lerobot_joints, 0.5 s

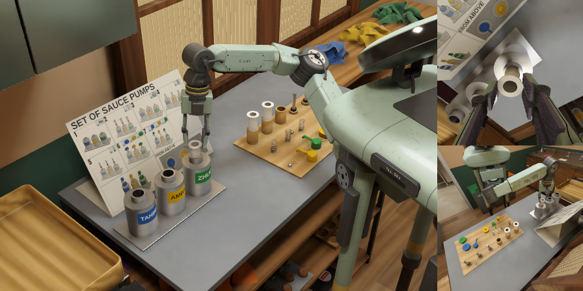R joints 16 113 -70 97 -58 97 114, 568 318 187, -9 15 -99, -43 -90 -9, 38. Torso joints 610. Base. Camera -486 831 1042, 70 -39 -60, -50 -86 -3
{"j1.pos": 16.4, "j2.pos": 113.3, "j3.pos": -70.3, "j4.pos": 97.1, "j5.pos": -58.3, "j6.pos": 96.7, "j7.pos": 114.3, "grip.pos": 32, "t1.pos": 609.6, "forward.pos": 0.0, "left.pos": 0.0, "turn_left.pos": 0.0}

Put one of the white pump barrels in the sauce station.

{"j1.pos": 17.2, "j2.pos": 111.0, "j3.pos": -72.3, "j4.pos": 100.5, "j5.pos": -60.5, "j6.pos": 93.9, "j7.pos": 115.0, "grip.pos": 29, "t1.pos": 609.8, "forward.pos": -0.2, "left.pos": -0.1, "turn_left.pos": 0.0}
